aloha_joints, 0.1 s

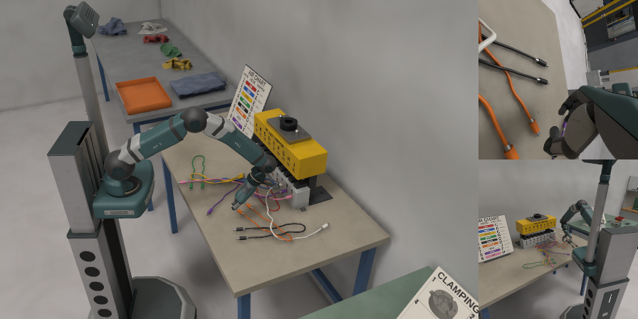R joints -8 54 82 81 131, 513 75 886, -21 43 -88, -70 -70 -17, 15, tips 17 26 107, 17 68 108, 6 43 75. Torso joints 669. Base. Camera 516 -1315 2060, 0 83 -56, 100 0 -1
[-0.132, 0.939, 1.429, 1.407, 2.292, 0.16, 0.017, 0.026, 0.107, 0.017, 0.068, 0.108, 0.006, 0.043, 0.075, 0.669, 0.000, 0.000, 0.000]

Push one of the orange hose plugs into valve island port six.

[-0.152, 1.076, 1.280, 1.538, 2.286, 0.16, 0.017, 0.026, 0.107, 0.017, 0.069, 0.108, 0.006, 0.043, 0.075, 0.669, 0.000, 0.000, 0.000]
